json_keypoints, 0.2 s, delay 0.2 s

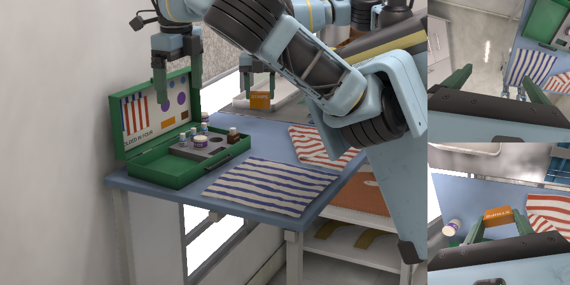R 574 -268 99, -1 -1 -100, -92 -39 1, 59. L 442 300 288, 0 0 -100, 0 -100 0, 110. Base. Camera -303 1310 668, 51 -77 -37, -84 -54 -4
{"right": {"points": [575.5, -267.3, 218.5, 610.7, -253.0, 98.1, 538.3, -283.4, 98.9]}, "left": {"points": [442.2, 300.3, 408.5, 442.3, 235.3, 288.5, 442.2, 365.3, 288.5]}, "base": [0.0, 0.0, 0.000]}

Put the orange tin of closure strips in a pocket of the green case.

{"right": {"points": [570.7, -197.9, 245.2, 599.6, -175.1, 124.9, 540.7, -222.8, 125.6]}, "left": {"points": [442.3, 300.5, 408.3, 442.4, 235.4, 288.3, 442.3, 365.4, 288.2]}, "base": [0.1, 0.0, 0.000]}
